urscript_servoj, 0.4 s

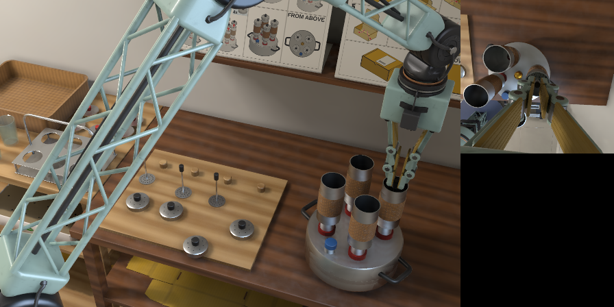R joints 43 34 91 0 56 -38, 624 -553 282, 0 1 -100, -8 -100 -1, 11. Torso joints 72. Camera -392 -537 1145, 72 27 -64, 34 -94 0
servoj([0.7503, 0.5968, 1.5829, 0.0014, 0.9688, -0.6671])
rq_move(239)
set_torso([0.072])

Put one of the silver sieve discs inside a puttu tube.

servoj([0.7506, 0.6044, 1.5965, 0.0012, 0.9471, -0.6673])
rq_move(217)
